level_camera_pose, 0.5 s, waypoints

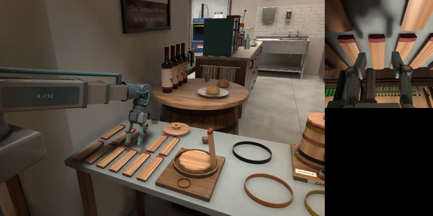R -140 495 882, -18 91 -38, 91 1 -42, 48. Base. Camera 557, -1 36 93, 100 2 0
R465624470482591462591501458048 B500500500

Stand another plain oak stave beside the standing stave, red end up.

R464633471481591462590500456048
